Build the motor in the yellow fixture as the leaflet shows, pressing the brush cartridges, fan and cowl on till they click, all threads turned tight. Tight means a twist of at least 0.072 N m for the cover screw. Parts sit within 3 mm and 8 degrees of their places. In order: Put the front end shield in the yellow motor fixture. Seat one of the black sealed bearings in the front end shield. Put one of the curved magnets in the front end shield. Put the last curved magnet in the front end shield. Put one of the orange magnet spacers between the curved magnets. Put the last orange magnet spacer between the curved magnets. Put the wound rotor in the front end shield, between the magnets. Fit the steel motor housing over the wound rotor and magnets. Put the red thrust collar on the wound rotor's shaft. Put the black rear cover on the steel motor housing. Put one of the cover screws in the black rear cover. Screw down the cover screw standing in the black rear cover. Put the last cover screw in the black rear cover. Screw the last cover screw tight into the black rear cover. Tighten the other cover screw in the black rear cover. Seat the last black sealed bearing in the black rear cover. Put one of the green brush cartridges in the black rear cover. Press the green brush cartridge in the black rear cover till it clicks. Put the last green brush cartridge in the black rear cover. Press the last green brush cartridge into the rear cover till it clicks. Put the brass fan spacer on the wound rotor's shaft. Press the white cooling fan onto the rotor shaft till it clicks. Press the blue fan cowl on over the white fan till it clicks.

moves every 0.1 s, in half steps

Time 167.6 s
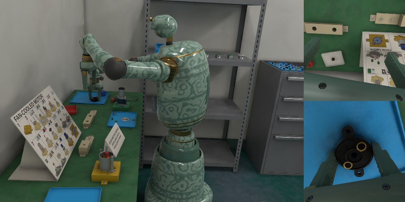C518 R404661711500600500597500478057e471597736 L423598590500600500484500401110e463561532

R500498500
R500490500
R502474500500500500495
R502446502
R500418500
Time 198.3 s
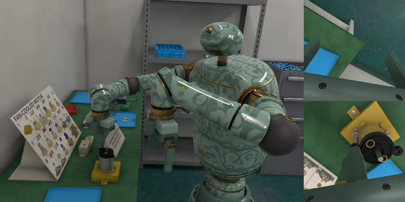C518 R453634498499600500586500448000e477589566 L510598420499600500535500406110e573561389

hold
hold
hold
R504508501500492500500
R502498502500476500500
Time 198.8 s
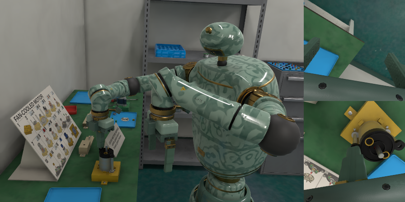C518 R453634498500600500581500441000e477589566 L510598420499600500535500406110e573561389

R502496502500440498500
R502496502500404498500
R502498502500388500500
R502500500500384500500
R502500500502384500500
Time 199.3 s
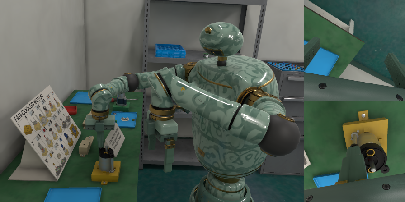C518 R453634498500600500599500511000e476584567 L510598419499600500535500406110e573560389

R500498502500384500500
R500498502500384500500
R500498502500384500500
R500498500500384500500
R500500500500384498500
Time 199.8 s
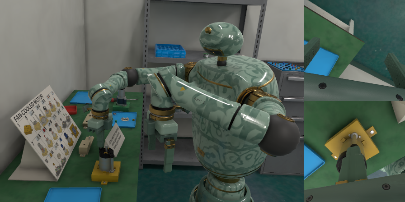C518 R453634498500600500529500596000e475577567 L510598419499600500535500406110e573561389

R500500502502384498500e500488498
R500500502500384500500
R502500500500384500500
R502498500500382500500
R500498500500382500500
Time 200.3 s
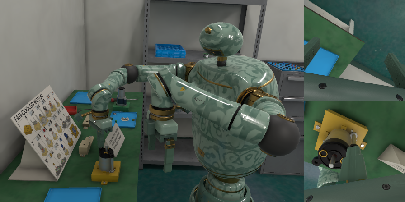C518 R453634498500600500438500578000e475573567 L510598419499600500535500406110e573561389

R500500502500384498500
R500498502500384498500
R502498500500384500500
R502498500500384500500
R500500500500384500500
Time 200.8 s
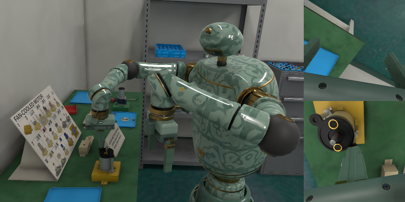C518 R453634498500600500404500473000e475568566 L510598419499600500535500406110e573561389

R500500502500384498500
R500500502500382498500
R500498500500384500500
R500498500500386500500
R502498502500396500500
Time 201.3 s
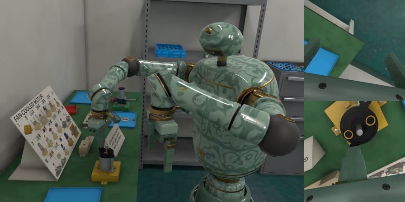C518 R453634498500600500477500403000e476565565 L510598419499600500535500406110e573561389

R500500502500412500500
R500504500500448500500
R502510500502482500500
R502512502
R502516502500506500500
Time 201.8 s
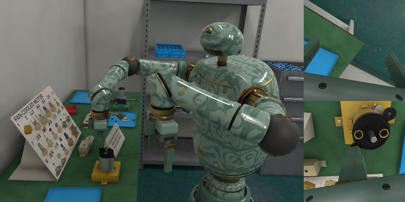C518 R453634498500600500518500402000e476564565 L510598420499600500535500406110e573561389

R502518502500534500500
R502518502500566498500
R502518500500592498500e497528503
R500518500500608500500
R500518500500614500500
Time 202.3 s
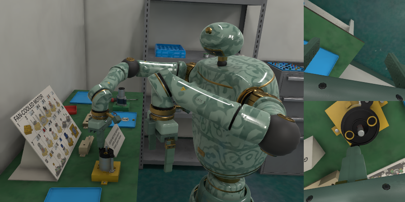C518 R453634498500600500468500405000e475567566 L510598420499600500535500406110e573561389

R500518500500614500500
R500518500500614500500
R500518498500616500500
R500518498500616500500
R500518498500616500500
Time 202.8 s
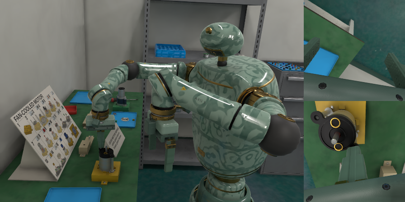C518 R453634498500600500401500489000e475570566 L510598420499600500535500406110e573561389

R498518498500614502500
R498518500500614502500
R498518500498614502500
R498518500498616500500
R498518500500616500500
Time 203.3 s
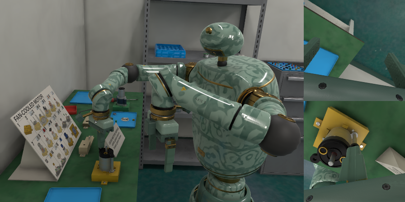C518 R454634498500600500431500573000e475573567 L510598420499600500535500406110e573561389

R496518501500616500500e502534500
R496518501500614500500e502536500
R498518502500614500500
R498518502502616500500
R498518502502616500500
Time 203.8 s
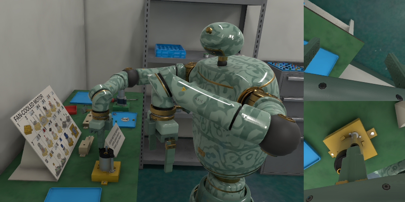C518 R453634498500600499537501593000e475579567 L510598419499600500535500406110e573561389

R498518502500616500500
R498518502500614500500
R499518504502614500500
R501518504502614500500
R501518504500616500500
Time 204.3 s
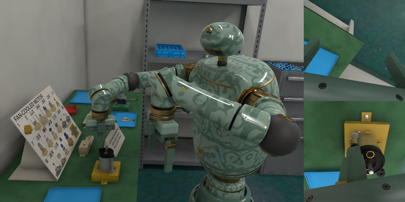C518 R453634498499600500599501517000e476584566 L510598419499600500535500406110e573561389

R501518504500614500500
R502518502500604498500
R502518502502586498500e509534494
R502518502502552498500
hold
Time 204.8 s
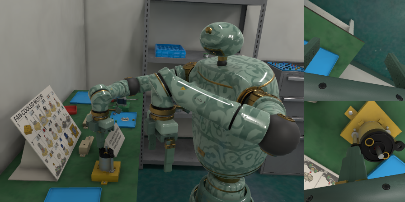C518 R453635498499600500581500441000e477589565 L510598420499600500535500406110e573561389

hold
hold
R502508502500492500500
R502500502500478500500
R502498502502442498500
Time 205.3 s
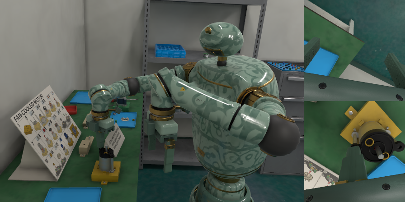C518 R453634498499600500584501446000e477589566 L510598419499600500535500406110e573561389

R502496502502406498500
R502496502500386500500
R500498502500382500500
R500500502500384498500
R500500500500384498500
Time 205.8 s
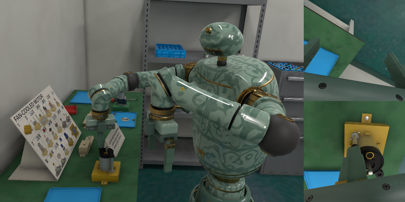C518 R453634498500600500592500539000e476582567 L510598419499600500535500406110e573560389

R502500500500382500500
R502498500500382500500
R500498502500384500500
R500500502500384500500
R500500502500384500500
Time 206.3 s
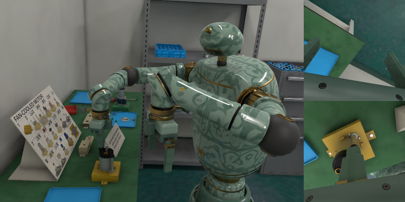C518 R453634498500600500509500600000e475576567 L510598419499600500535500406110e573561389

R500498500500384500500
R500498500500384498500e500488498
R500500500500382498500
R500500502500384500500
R502498502500384500500
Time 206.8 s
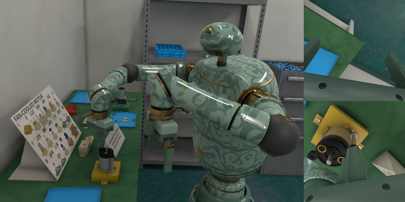C518 R453634498500600500417500556000e475572567 L509598419499600500535500406110e573561389

R502498500500382500500
R500500500500382500500
R500500500500384500500
R502498502500384498500
R502498502502384498500
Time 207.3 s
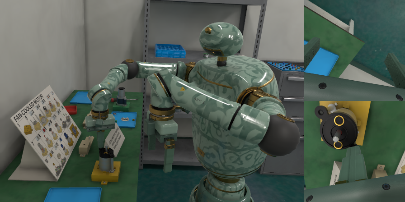C518 R453634498500600500411500454000e475568566 L510598419499600500535500406110e573561389

R500498500500382500500
R500500500500382500500
R500500502500384500500
R500498502500396500500
R500500500500412500500
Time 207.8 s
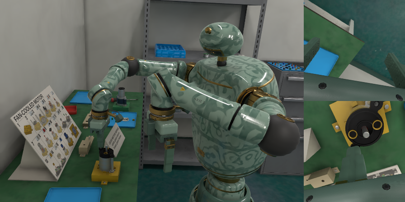C518 R453634498500600500495500400000e476564566 L510598419499600500535500406110e573561389

R502504500502448500500
R502510502
R500512502500498500500
R500518502500506498500
R500518502500534498500
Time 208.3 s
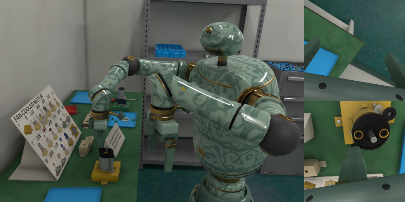C518 R453634498500600500517500401000e476564565 L510598420499600500535500406110e573561389

R502518502500566500500e497524503
R502518502500594500500
R500518500500608500500
R500518500502614500500
R500518500500614500500
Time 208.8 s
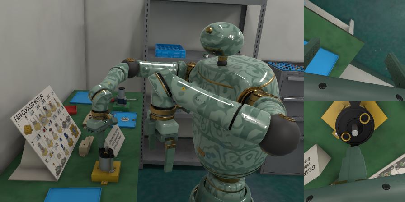C518 R453634498500600500440500420000e475567566 L510598420499600500535500406110e573561389

R500518500500614500500
R500518500500616500500
R500518498500616500500
R498518498500614500500
R498520498500614502500
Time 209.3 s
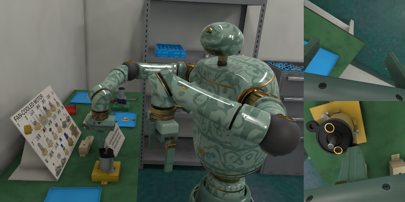C518 R453635498501600500400501510000e475570566 L510598420499600500535500406110e573561389

R498520500500614502500
R498520500500614502500
R498520500500616500500
R498520500500616500500e501536504
R498520500500614502500
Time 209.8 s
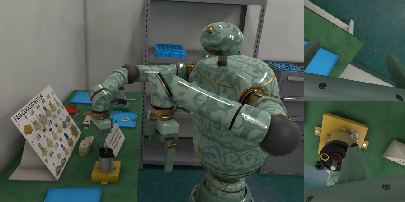C518 R453635498500600500457500590000e475575567 L510598420499600500535500406110e573561389

R498520500500614502500
R498520502500616500500
R498520502500616500500
R498520502500614500500
R498520502500616500500
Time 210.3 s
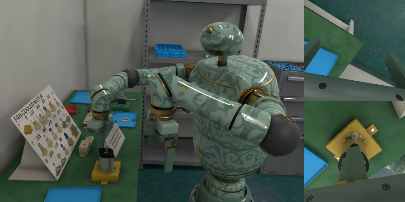C518 R453635498500600499555501583000e475580567 L510598419499600500535500406110e573561389

R498520502500616500500
R499520504502616500500
R501520504502616500500
R500520502500614498500
R500520502500612498500
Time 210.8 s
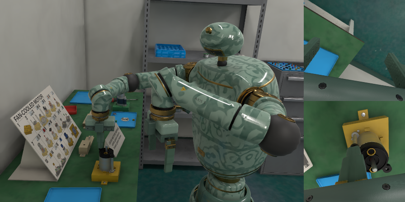C518 R453635498499600500600501495000e476585566 L510598419499600500535500406110e573561389

R502520502500604500500e509538496
R502520502502588500500e509536496
R502520502500552498500
R502520502500520498500
hold
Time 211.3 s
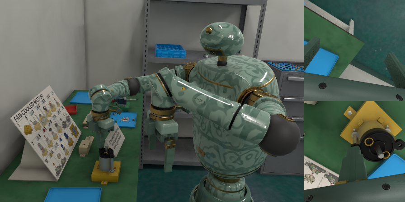C518 R453635498499600500580501439000e477590566 L510598420499600500535500406110e573561389

R502520502502502498500
hold
hold
R502512502
R502506502
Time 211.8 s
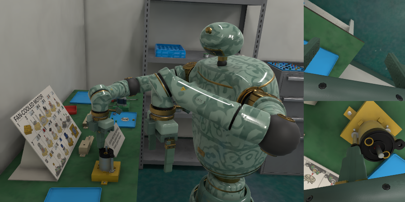C518 R453635498500600500579500439000e477590565 L510598419499600500535500406110e573561389

R502502502
R502496502
R502482502
R501462504500500500500
R495436515500490500500
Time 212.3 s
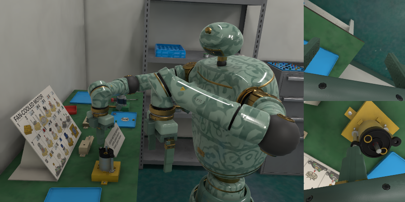C518 R453629499500600500580500440000e477587566 L510598419499600500535500406110e573561389

R485420536500478500510
R470434572500456500507
R460464602500438500500
R453486616500428498505
R452494619502424498508
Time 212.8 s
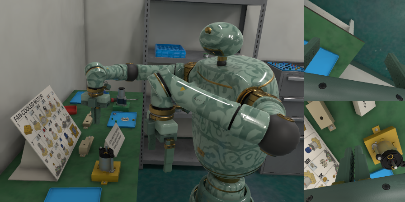C518 R445618519500600499598500478004e475576583 L510598420499600500535500406110e573561389

R452498619502424500500
R454502618500426500511
R455514614500428500500
R457528605502432500500
R462548590502442500500
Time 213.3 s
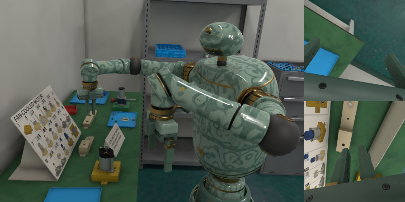C518 R433620549500600500590500543015e479572604 L510598420499600500535500406110e573561389

R471564574500452500504
R479580556500462500500
R484588540500474502500
R491590526500484502500
R495584515500490500500
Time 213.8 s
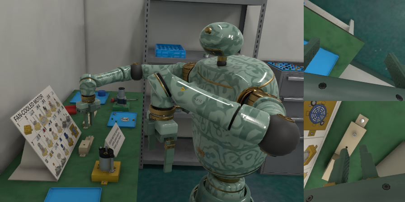C518 R427644563500600500572500570019e482581609 L510598419499600500535500406110e573561389

R499568506
R500548500
R502524500
hold
hold
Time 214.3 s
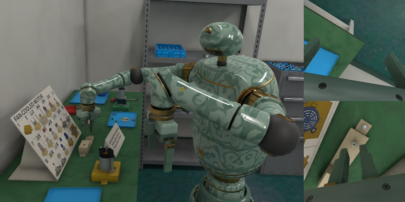C518 R427652564500600500571500570019e482586608 L510598419499600500535500406110e573561389

R500500500
hold
R500502500
R502512502
R502526502
R502532500
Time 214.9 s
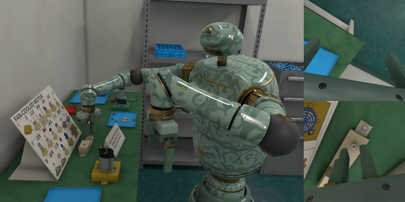C518 R427655564500600500571500570019e482588608 L510598419499600500535500406110e573561389

R500530500
R500518500
hold
hold
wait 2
R502496502500500500488
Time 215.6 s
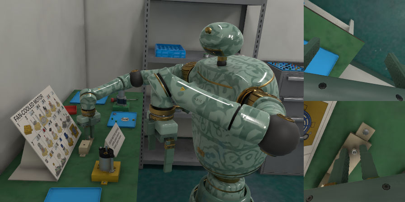C518 R427660564500600500571500570019e482590607 L510598419499600500535500406110e573561389

hold
hold
R500498500
R500496500
R500486500
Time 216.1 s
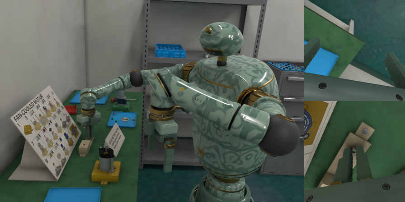C518 R427659564500600500571500570008e483589607 L510598419499600500535500406110e573561389

R500474500
R500462500
R502454500
R502438500
R500418500
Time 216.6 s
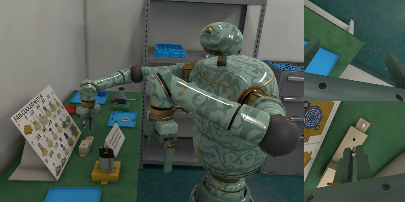C518 R427646564500600500571500570008e482584609 L510598419499600500535500406110e573561389

R500396500
R505384495
R516386470500500500500
R529400445
R544426417
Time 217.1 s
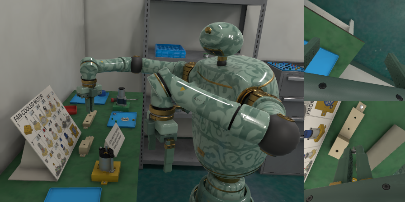C518 R431618555500600500571501570008e481571608 L510598419499600500535500406110e573561389

R552454401
R557478392
R558490389500498500500
R560496387
R560498387
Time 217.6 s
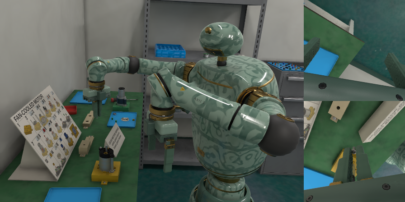C518 R444614529500600500570500571008e476568593 L510598419500600500535500406110e573561389

R560500389
R560500389
R559502391
R556506396
R551514403
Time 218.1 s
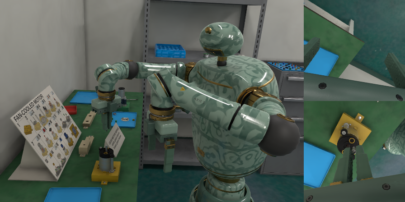C518 R461615497500600501570500571008e475569570 L510598419499600500535500406110e573561389

R547522412
R535544435498498500500
R522562460
R509560484
R503544495e503538497
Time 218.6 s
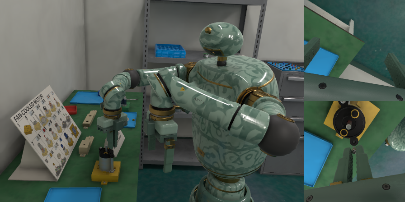C518 R467628485500600500570500571008e477577556 L509598419499600500535500406110e573561389

R502524502
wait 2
R500498500
hold
R500502500
R500508502
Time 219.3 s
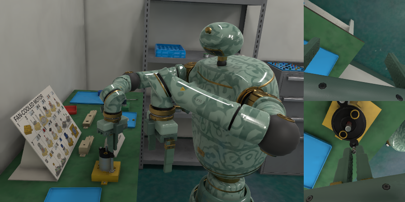C518 R467630485500600500570500571008e478580556 L510598419499600500535500406110e573561389

R500512502502500500500
R500512502
R500510500
R500510500
R502510500
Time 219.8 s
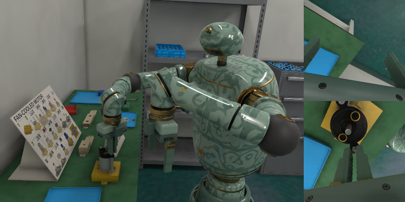C518 R467633485500600501570499571008e478582556 L510598419499600500535500406110e573561389

R502510502
R500508502
R500506502
R500506500
hold
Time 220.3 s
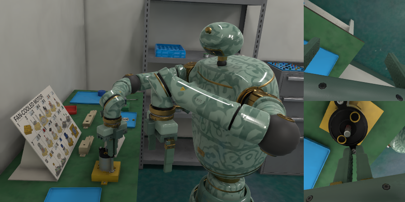C518 R467635485500600501570499571008e478583556 L510598419499600500535500406110e573561389

R500500500
hold
hold
hold
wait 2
R500500500500500500509
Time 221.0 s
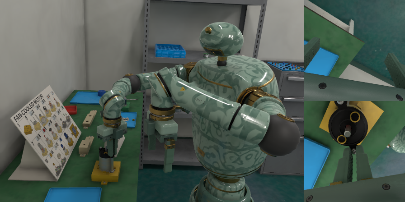C518 R467635485500600501570499571008e478583556 L510598419499600500535500406110e573561389

hold
hold
R502498502
hold
hold
hold
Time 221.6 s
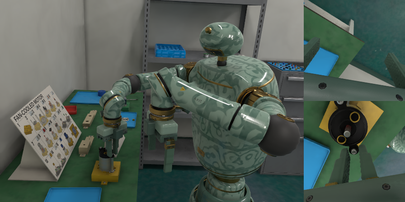C518 R467635485500600501570499571017e478583556 L510598419499600500535500406110e573561389

R500492500500482500500
R500486500500458500497
R500488500500424500500
R500496502500398498500
R500498502500386498500
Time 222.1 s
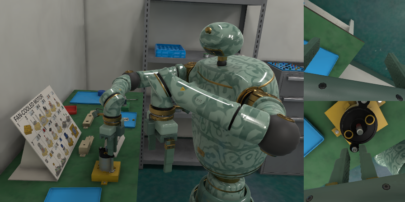C518 R467633485500600501536499593017e477579556 L510598419499600500535500406110e573561389

R500498502500382498500
R500498500500382500497
R500498500500382500496
R502498502500382498500
R500498502500384498500
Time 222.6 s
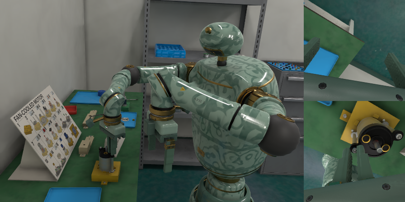C518 R467633485500600501427500569010e477572556 L510598419499600500535500406110e573561389

R500498502500382498500e500490500
R500498500500382498500
R500500500500382498500
R500500500500382498497
R500498502500382500500
